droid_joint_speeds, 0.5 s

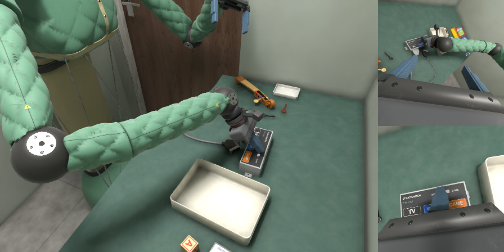R joints 60 32 -87 98 25 -66 -105, 836 -54 68, 62 4 -79, 6 -100 0, 0. L joints 23 27 -10 131 -111 93 17, 643 136 382, 30 -72 -63, -62 -65 44, 110. Torso joints 790. Camera 948 -657 725, -39 62 -68, 88 48 -7

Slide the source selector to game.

[0.11, 0.08, 0.06, 0.30, 0.10, -0.25, 0.03, 0.33, 0.00, 0.00, 0.00, 0.00, 0.00, 0.00, 0.00, 0.00, 0.000]
